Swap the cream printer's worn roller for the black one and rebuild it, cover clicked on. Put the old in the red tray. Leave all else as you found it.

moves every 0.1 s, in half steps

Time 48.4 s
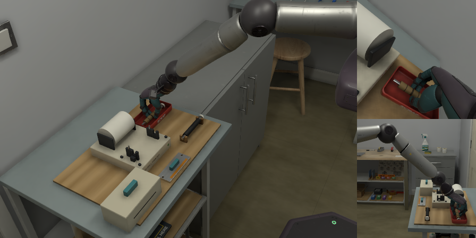C538 R463719529501600500416500554016t515530625i524561625m506561626r490542556l478542551e546609484

R506472499t500495500i500505500m500505500
R513448495t500489500i500511500m500512500r500500503l500499504
R537432480t500493500m500510500r500499504l500499503
R564426462500498500500r500499507l501498506
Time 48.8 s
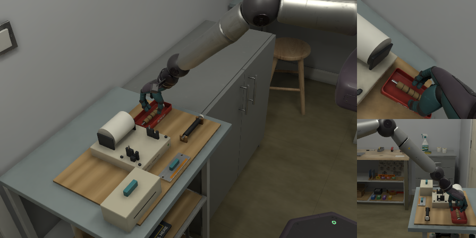C538 R466711528500600500416500555036t515521625i524571625m506572626r490541559l478541554e547601483

R591438445m500501500l500500503
R606450435r500500503l500500503
R615468431500498500500i499500500r500500502l500500502
R617484430r500500502
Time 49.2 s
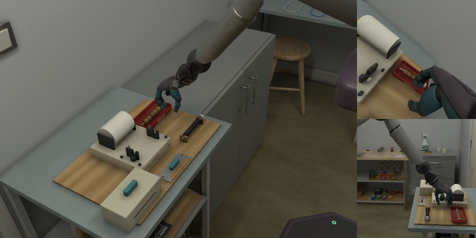C538 R483703517500600501416499553036t515521624i524572625m506572626r490540564l478540558e551582478

R611504433r500500502
R600522441497498499500r500500502l501500501
R573538457r500500501
R544546477
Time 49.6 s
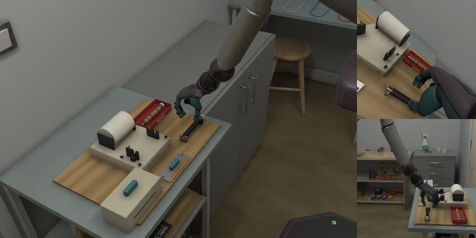C538 R498707508500600500415500553036t515521624i523572625m506572626r490540566l479540559e554575475

R521536489l500499501
hold
hold
hold
hold
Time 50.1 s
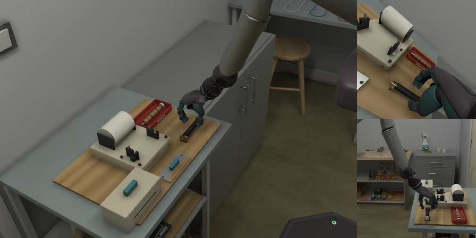C538 R499711507500600500415500553036t515521624i523572625m506572626r490540566l478539560e552578476

R504512503t500505500i500495500m500494500
R504526503
R504534503t500505500i500495500m500494500
R503532501t500505500i500495500m500494500
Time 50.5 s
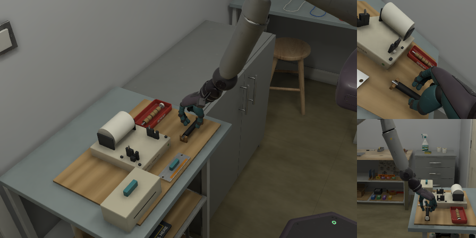C538 R500714507500600500415500553026t515526624i523567625m506566626r490540566l478539560e551581476

R503524501t500504500i500495500m500494500
R503516501t500504500i500495500m500494500
Rt500504500i500495500m500498499
Rt500505500i500495500
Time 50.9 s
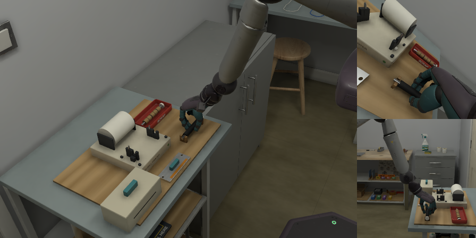C538 R499718507500600500415500553016t515530625i523562626m507561626r490540566l478539560e550584477

Rt500502500i500499500m500500499
Rt500504499i500498499m500496499l501500499
Rt501508497i499495498m500493498r500500497l501500497
hold
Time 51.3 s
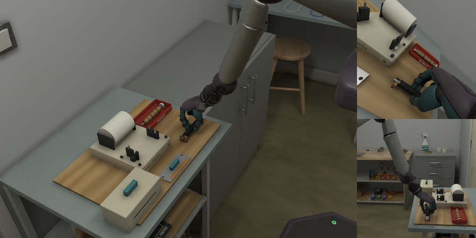C538 R499718507500600500415500553014t515532624i524561626m507561626r490540565l479539559e550584477

Rm499494498r500500497l501500497
R504494498r500500497l501501497
R501476497
R495454494r500500497l500500498
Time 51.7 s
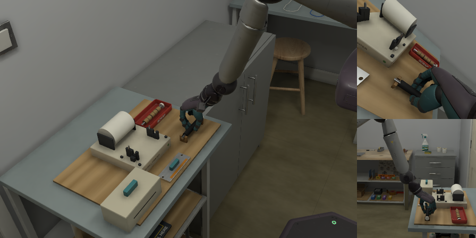C538 R499717507500600500415500553014t515532624i523561626m506561626r490540561l479540555e550583477

R475432479r500500497l500500498
R451420462
R429422447
R416430434t500508498m500496498r500501498l500501498
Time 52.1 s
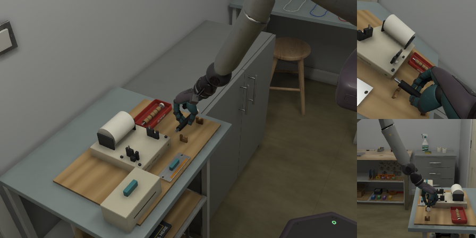C538 R493706502500600500415500553014t515531624i523560625m506560625r490540559l479540553e553577468

R408440428
R404450424
R400462421r499501499l500501499
R399474420
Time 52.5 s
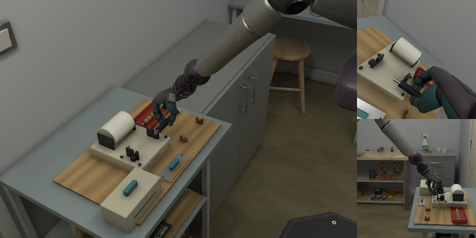C538 R476697490501600499415501553014t515531624i523560625m506560625r490541557l478541551e555581449

R409492426
R425510438r500502499
R452528460
R475536477501500502500
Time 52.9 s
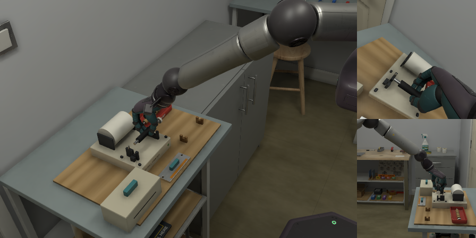C538 R463698479501600500415501553014t515531624i523560625m506560625r490543556l478541551e554595440

R492528493
hold
R502504499
hold
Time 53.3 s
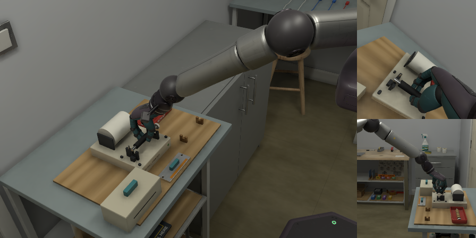C538 R461702478500600500415500553014t515531624i523560625m506560625r490543556l478541551e554599440

hold
hold
R502500504500498500500
R500502504500496500500
R500508504
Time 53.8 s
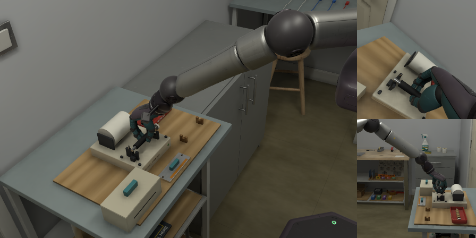C538 R461703478500600500415500552014t515531624i523560625m506560625r490543556l478541551e553599440

R501514502
R503518501
R504520500
R504518500
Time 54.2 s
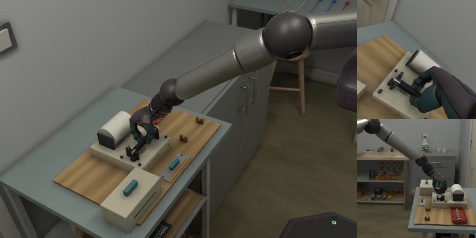C538 R461706478500600500414500551014t515531624i523560625m506560625r490543556l478541551e553601441

R503516501
R503510501
hold
hold
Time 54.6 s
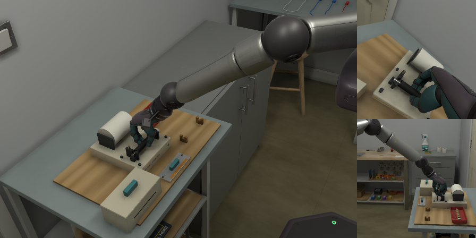C538 R461708478500600500414500551014t515531624i523560625m506560625r490543556l478541551e553603441

R503498501t500506499i500497499m500497500
Rt500502500i500499500m500499500
R503496501t500499500i500501500m500501500
R504492500t500497500i500503500m500503500
R506472499t500495500i500505500m500505500
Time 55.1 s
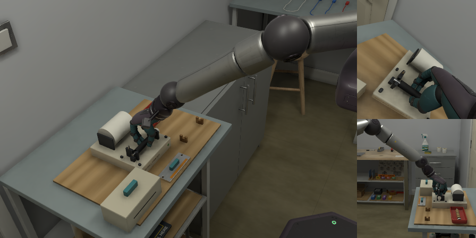C538 R461707478500600500414500551018t515529624i524562625m506562626r490543556l478541551e553603441

R511450494t500492500i500509500m500510500r500498504l500499503
R529440482t500495500m500508500r500499504
R554448469500502500500r500498507l501498506
R581474453l500499503
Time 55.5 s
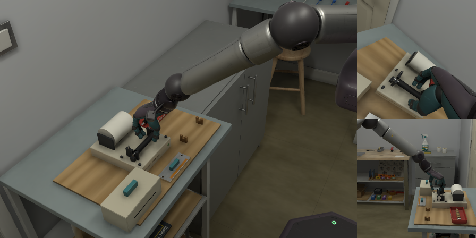C538 R466699475500600500414500552032t515523624i524570625m506571626r490541562l478540555e555594438

R598502442500504500500r500500504
R598534442r500500502l500500502
R586558448r500500502
R561568466
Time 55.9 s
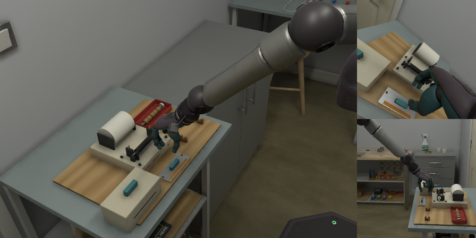C538 R481705466500600500415500553033t515523624i524571625m506571626r490541565l478539558e562590428

R535562481500502500500r500500502l501500502
R517540493
R508520498
hold
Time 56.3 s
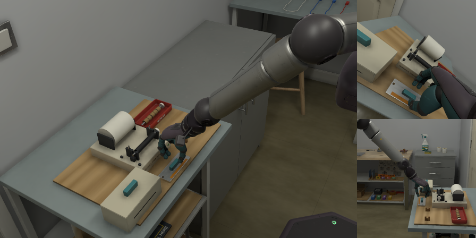C538 R484712464500600500416500554033t515523624i524571625m506571626r490541566l479539559e563595424

hold
hold
R503510501t500505500i500495500m500494500
R503522501
R504532500t500505500i500495500m500494500
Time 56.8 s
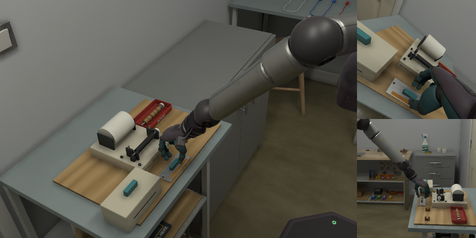C538 R484713464500600500416500554025t515526624i524567626m506567626r490541566l479539559e563597424

R504530500t500504500i500494500m500494500
R504524500t500504500i500495500m500494500
R503514501t500504500i500494500m500494500
Rt500504500i500494500m500494500
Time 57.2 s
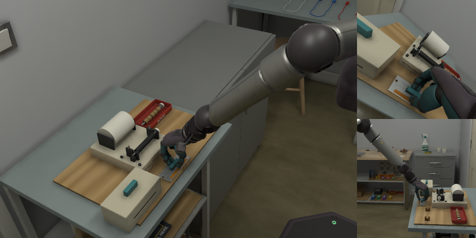C538 R484718464500600500416500554014t515531624i524561626m506560626r490541566l479539559e562601424

Rt500504500i500494500m500496499
Rt500505500i500494500m500500499
Rt500502499i500498499m500498499
Rt500506498i499497498m500495498r500500498l500500499
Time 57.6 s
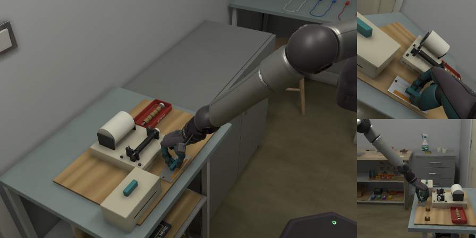C538 R484718464500600500416500554009t515533625i524556626m506558625r490541566l479539559e562601425

Rt501509497i499496498m500493498r500500497l500500497
Rm499495498
R503494501r500500497l501500497
R499472503t501509497r500500497l501501498
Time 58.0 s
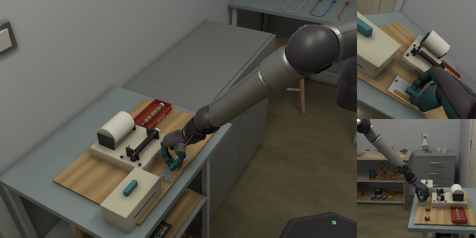C538 R484718464500600500416500554008t515533624i524556626m506556625r490541563l479539556e562601425

R494446505l501501498
R479420516500498500500i499495498r500500497l500500498
R464406526
R445404538r500500497l500500498e491458530
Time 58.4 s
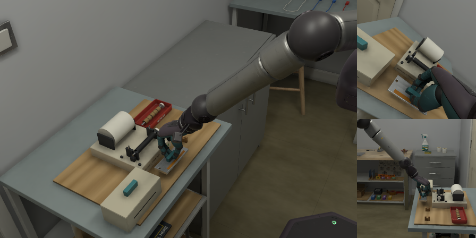C538 R481708466500600500415500553008t515533624i524556625m506556625r490540560l479540554e562593427

R431410545e485474535
R420422551
R415434554i499496499m500496499r500501498l500501499
R422456550
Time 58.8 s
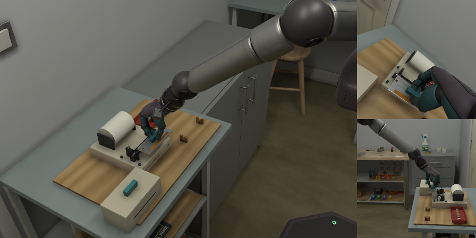C538 R468694474500600500415500553008t515533624i524556625m506556625r490541558l479540552e559590434

R435478543
R457504529i499495498m500496498r499501499l500501499
R477520517
R493520508
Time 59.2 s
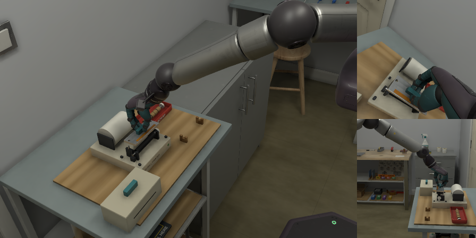C538 R459694479500600500415500553008t515533624i524556625m506556626r490542556l478542551e554595440

hold
hold
hold
R501498502500496500500
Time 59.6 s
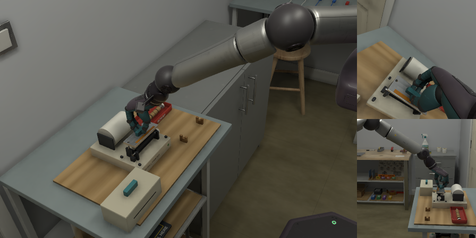C538 R458695480500600500415500553008t515533624i524556625m506556626r490542556l478542551e554596441

R499498503500494500500
R497500504500494500500
R501502502
R503508501
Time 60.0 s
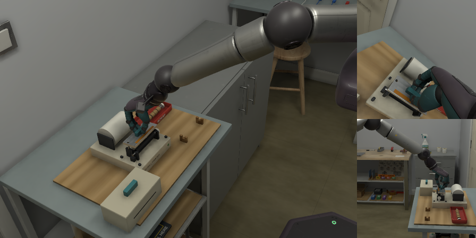C538 R458696480500600500414500550008t515533624i524556625m506556626r490542556l478542551e553596442

R503512501
R503514501
R503516501
R503514501
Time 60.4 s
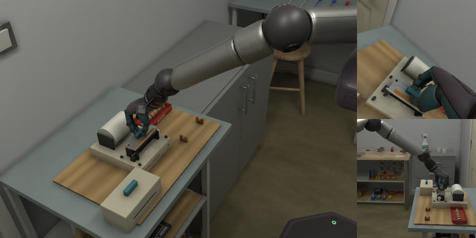C538 R458699480500600500414500550008t515533624i524556625m506556626r490542556l478542551e553598443

R503512501
R503506501
hold
hold
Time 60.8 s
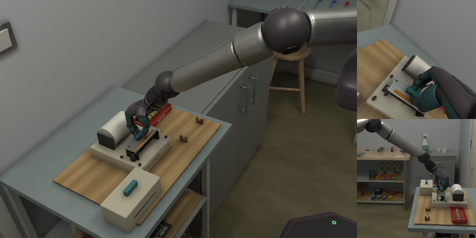C538 R458700480500600500414500550008t515533624i524556625m506556625r490542556l478542551e552599443

hold
Rt500505499i500498499m500498499
R503496501t500501500i500500501m500500501
Rt500498500i500502500m500502500
R504492498t500496500i500504500m500504500
R503474496t500490500i501513499m500514499r500499502l500499501
R502454487t500489500i500514500m500514500r501497503l501497503
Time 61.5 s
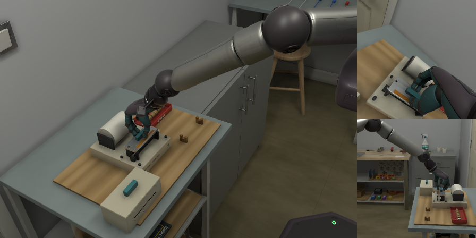C538 R458698480500600500414500550024t515526624i524565625m506565625r490541557l478541551e553598443

R500440462t500494500r500499506l500499504
R500440430i499504500l500499503
R497448400r500500503l500501504
R497462382500502500500r500500502l501499504
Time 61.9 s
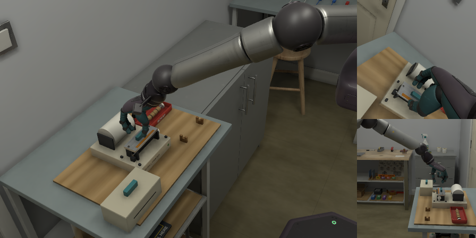C538 R457689468500600500413500550035t515522624i524571625m506572626r490540562l478540556e556594436

R495476374r500500502l501499504
R495488369r500500502
R495498369500502500500r500500502
R497508369r500500502
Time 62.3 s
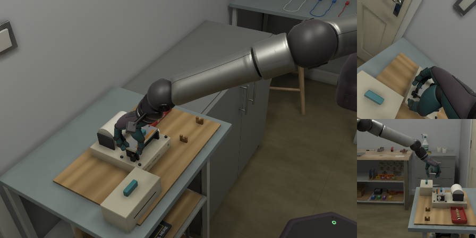C538 R456687446500600500414500551035t515522624i524571625m506572626r490540565l479539559e561599426

R497524378500502500500e515574465
R498538388e509580477
R499548421
R502548452
